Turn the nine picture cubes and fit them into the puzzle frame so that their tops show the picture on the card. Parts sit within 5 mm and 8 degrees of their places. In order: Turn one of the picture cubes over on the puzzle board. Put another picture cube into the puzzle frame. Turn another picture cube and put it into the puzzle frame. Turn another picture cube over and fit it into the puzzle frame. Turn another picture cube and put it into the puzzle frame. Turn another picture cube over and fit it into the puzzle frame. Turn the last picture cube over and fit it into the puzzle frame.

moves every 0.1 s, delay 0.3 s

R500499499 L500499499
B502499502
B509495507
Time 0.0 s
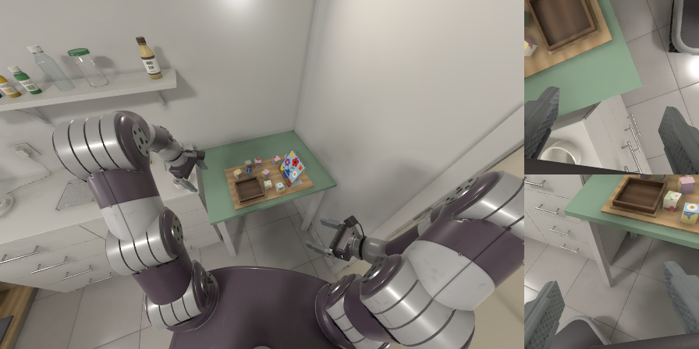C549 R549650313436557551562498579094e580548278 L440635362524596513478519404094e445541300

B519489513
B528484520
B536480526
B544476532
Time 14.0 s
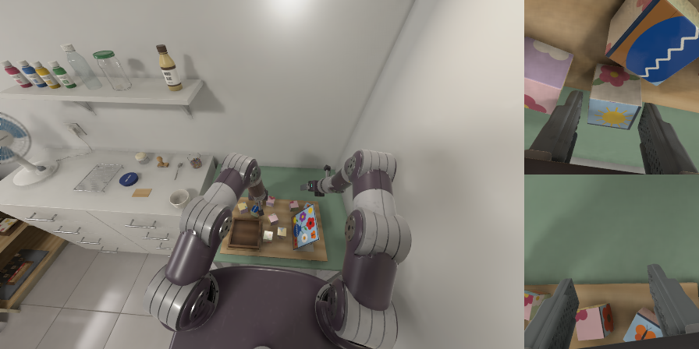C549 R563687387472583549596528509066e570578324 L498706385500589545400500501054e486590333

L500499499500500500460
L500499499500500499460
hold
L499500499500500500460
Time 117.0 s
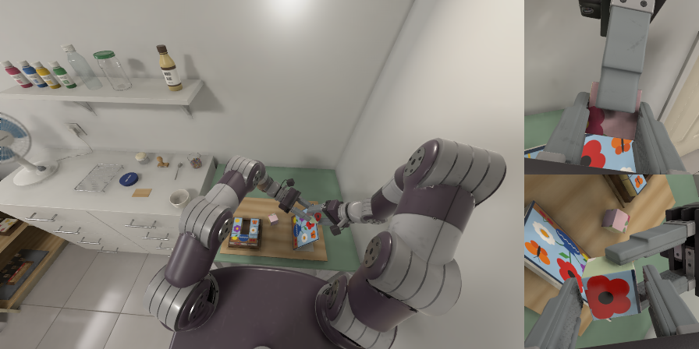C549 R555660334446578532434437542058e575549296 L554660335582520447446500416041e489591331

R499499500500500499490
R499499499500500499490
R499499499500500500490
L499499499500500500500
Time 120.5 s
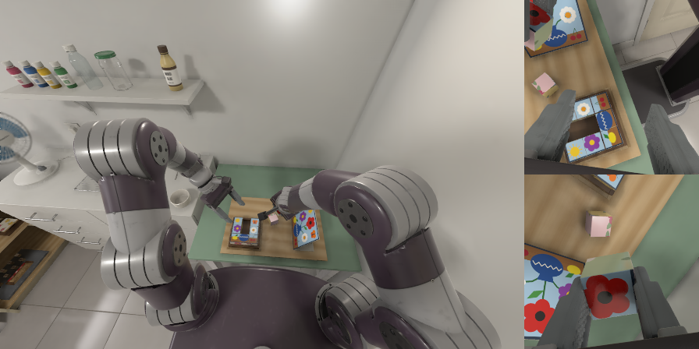C549 R519657342498592540438468572041e540548281 L478640327556579474449508414066e452541298

R451503507495516505500 L463490489495501493500
R459510507494515509500 L476493491
R469519506493513511500
R481527505492512513500 L500498498499501500500
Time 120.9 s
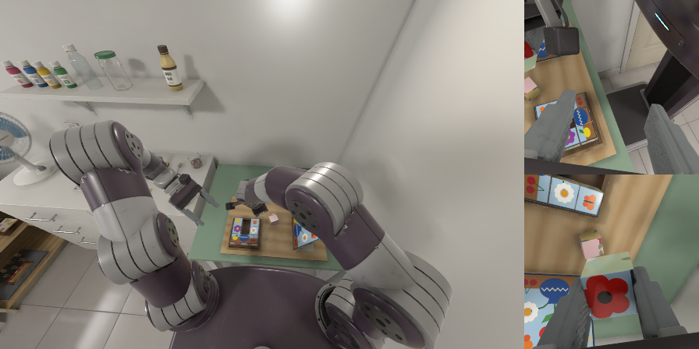C549 R499657345515593535458474587041e525555287 L457635322569563465449508414066e438546301

R492532504492511514500
R499534503492511514500
R502532501491510514500
R503533501491510513500
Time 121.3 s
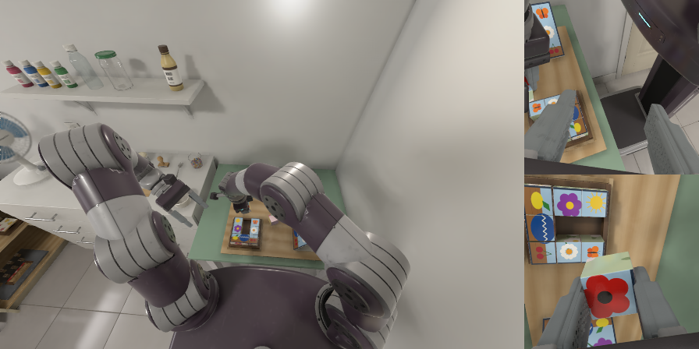C549 R485665347509597522481480596041e516563296 L451633320571561463449507414066e435547301

R504538502491509513500
R504538502492507510500
R504532502496505507500
R504522501
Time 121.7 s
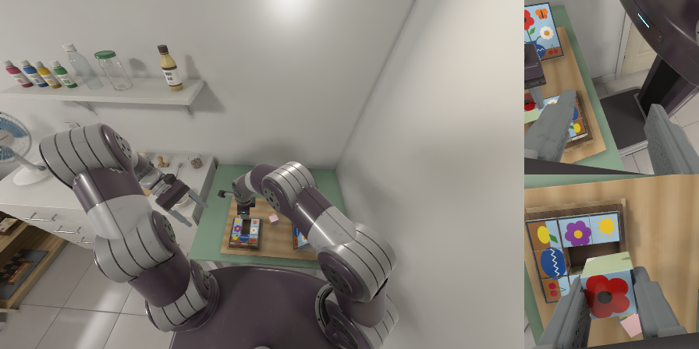C549 R484680347493599508499492600041e517571304 L451633320571560463449507414066e434547301

R504510500
hold
R502498499500500500500
R502499500
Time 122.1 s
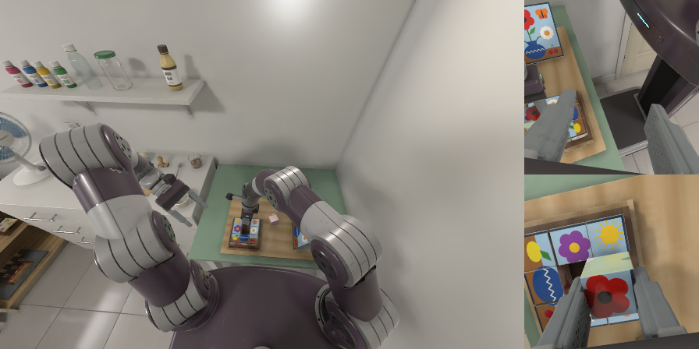C549 R484693347483599501507500600041e518581310 L450633320571560463449507414066e434547301

hold
hold
hold
R502499499 L502499498
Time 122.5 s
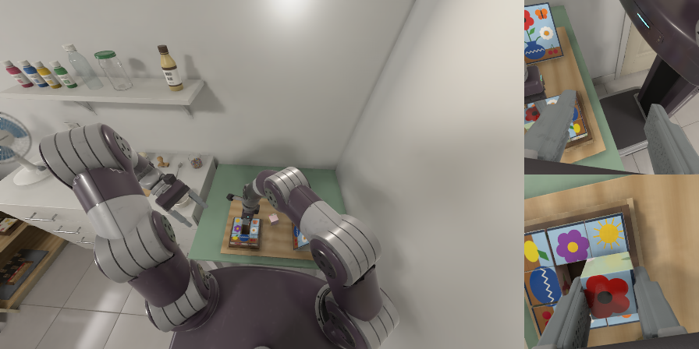C549 R484694348483599501507500600041e518582311 L450633320571560463449507414066e434547301

hold
R502499499 L502499499
hold
hold
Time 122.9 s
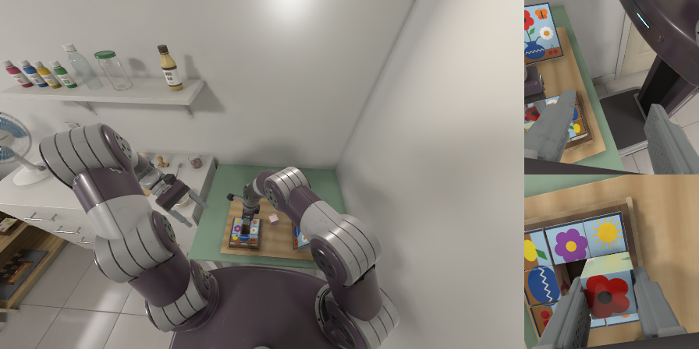C549 R485694348483599501507500600041e518582311 L451633320571560463449507414066e434547301

R501503499500499500500
R502508500500498499500
R503508500
R503505499500499498500
R501504498500500496500
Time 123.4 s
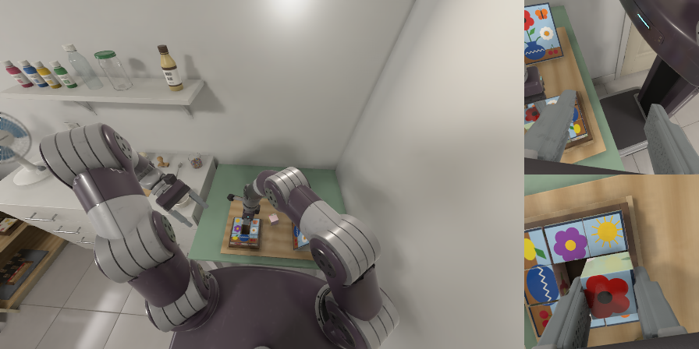C549 R485695348483599501506500600041e518582311 L451633320571560463449507414066e434547301

R500505499500500493500
R499507499499500491500
R499509499500500491500
R499511499500500493500
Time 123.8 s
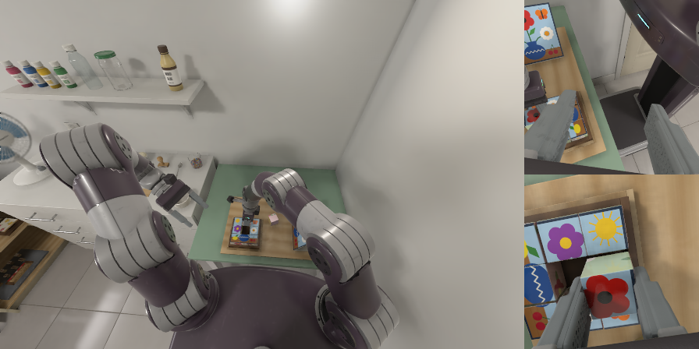C549 R485698348488599500505500600041e516585312 L451633320571560463449507414066e434547301

R500512499500500495500
R500512500
R500511501
R501508500
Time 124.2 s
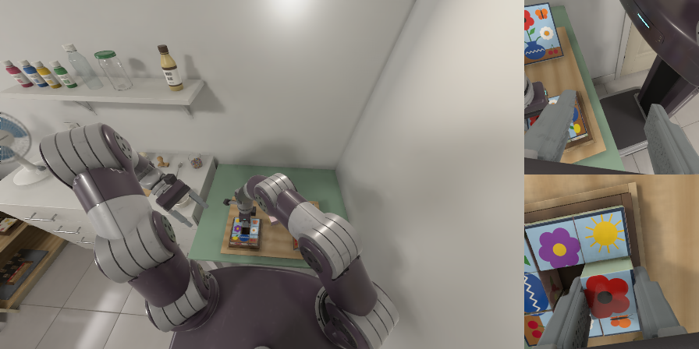C549 R485702348500600499505501600041e512590313 L451633320571560463449507414066e435547301

R501505500
hold
R500500500
hold
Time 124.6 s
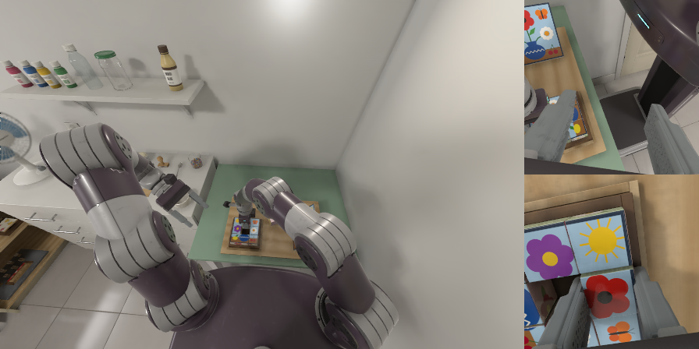C549 R485707348501600499505501600041e510594314 L451633320571560463449507414066e435547301

hold
R501499500501500500510
R501499500501500500508
R501499499500500500500
hold
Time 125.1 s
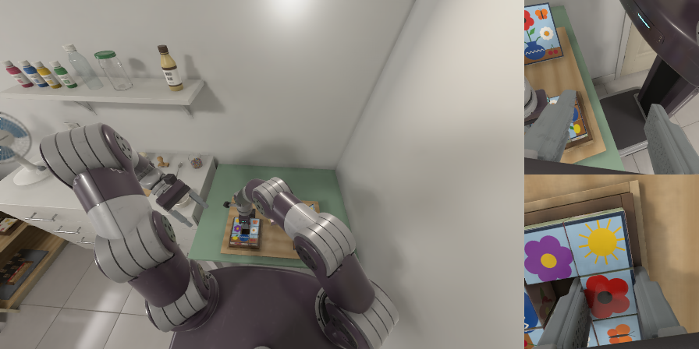C549 R485708348501600499505501600041e510595314 L451633320571560463449507414066e435547301

R501497499
R501485499
R500471499500499500508
R500458499500496500500
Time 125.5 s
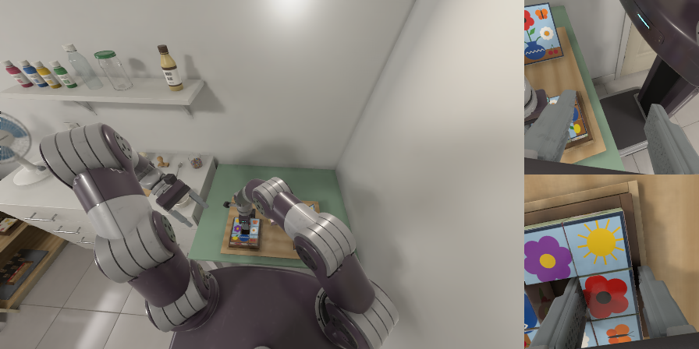C549 R485707348501600499505500600049e510595314 L451633320571560463449507414066e435547301

R500451498500491500509
R501454498500486499500
R501461498500482499500
R501467499500481499500
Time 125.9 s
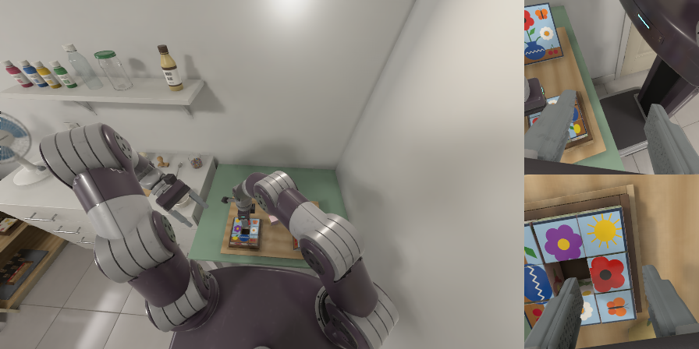C549 R485695349501600500501500600066e512587312 L451633320571560463449507414066e435547301

R501468499500480499500
R502469498500480499500
R504470498500480499500
R508472498501481500500
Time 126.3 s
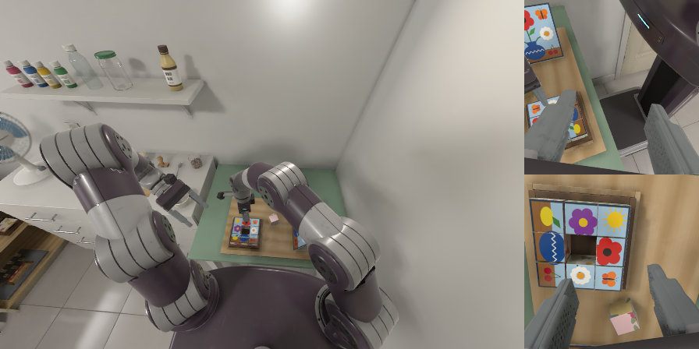C549 R485679349501600501476500597066e514574307 L451633320571560463449507414066e435547301

R513474497501481500500
R520480496502481500500
R525486495503481499500
R528492494503481499500
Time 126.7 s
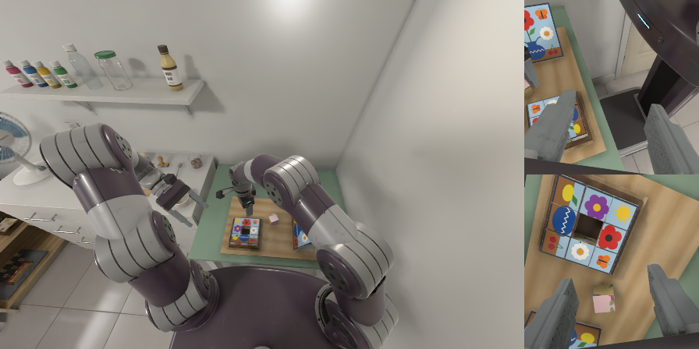C549 R487667348501600502449499586066e518566304 L451633320571560463449507414066e435547301

R529496494504481500500
R529498495505482500500
R529499495505482499500
R529500494506482499500
